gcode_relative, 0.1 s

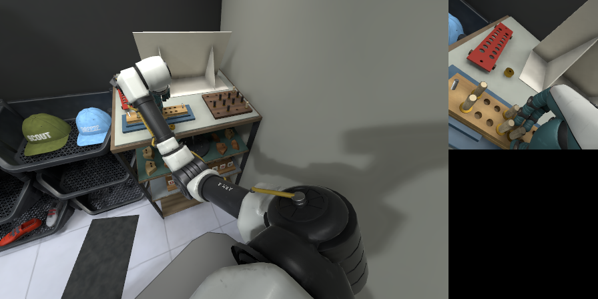R 642 -275 72, 7 -3 -100, 92 -38 7, 17, tips 14 31 125, 24 63 126, 6 63 126, -9 40 63, -21 39 55. Base. Head -46 45. Camera 110 -61 456, 40 -51 -76, -71 -70 9

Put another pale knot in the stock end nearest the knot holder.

G91 G1 X0.0 Y0.0 Z11.0 A0.0 B0.0 C0.0 S17.8
M100 (little) -0.4 -1.0 0.8
